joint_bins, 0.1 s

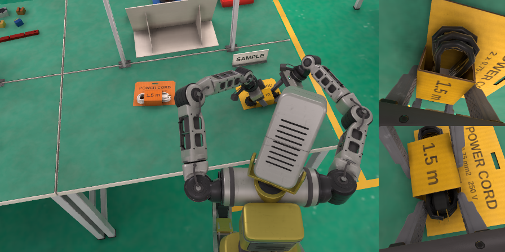R joints 86 30 -81 60 118 -85 -75, 548 -112 24, -14 56 -81, 97 25 1, 45. L joints 116 9 -128 77 -37 40 -35, 531 -49 27, 14 -48 -86, 97 25 2, 63. Torso joints 233. Base. Camera -357 203 1201, 53 5 -85, 2 -100 -4

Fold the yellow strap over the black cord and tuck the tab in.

128 128 128 128 128 128 128 82 128 128 128 127 129 130 127 141 128 128 128 128
